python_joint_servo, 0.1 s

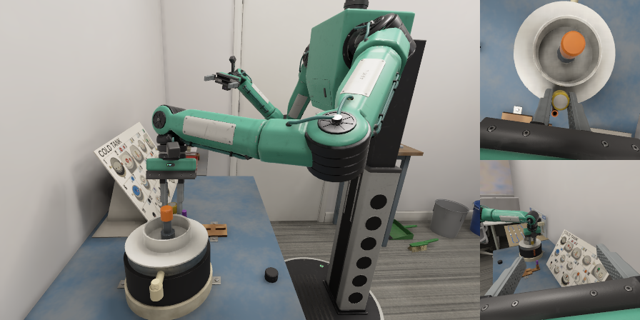R joints 8 27 12 124 -84 69 -52, 515 -223 432, 44 89 -8, 88 -42 21, 110. L joints 45 47 -54 91 -132 101 126, 595 397 158, -1 28 -96, 100 5 0, 23. Torso joints 815. Base. Camera 466 941 471, -5 -95 -32, -100 4 4
right.servo_j([0.144, 0.478, 0.210, 2.166, -1.462, 1.207, -0.906])
right.gripper.move(0.110)
left.servo_j([0.789, 0.823, -0.937, 1.596, -2.305, 1.758, 2.203])
left.gripper.move(0.023)
torso.move(0.815)
base.move(0.000, 0.000, 0.000)

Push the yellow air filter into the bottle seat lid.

left.servo_j([0.781, 0.818, -0.941, 1.586, -2.312, 1.745, 2.203])
left.gripper.move(0.000)
